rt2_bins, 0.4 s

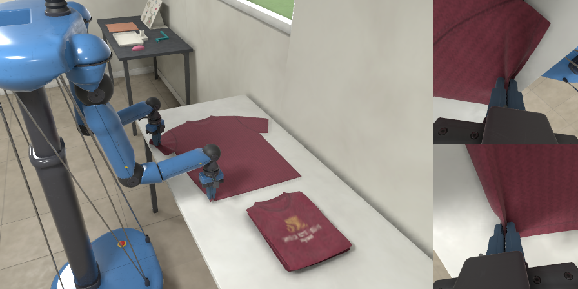R 466 -230 24, 0 0 -100, 100 0 0, 6. L 364 250 27, 0 0 -100, -84 -54 0, 7. Base. Camera 20 -1251 1050, 35 75 -56, 91 -41 2

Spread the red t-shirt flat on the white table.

0 114 130 133 128 128 128 251 114 131 135 128 128 128 234 128 128 128
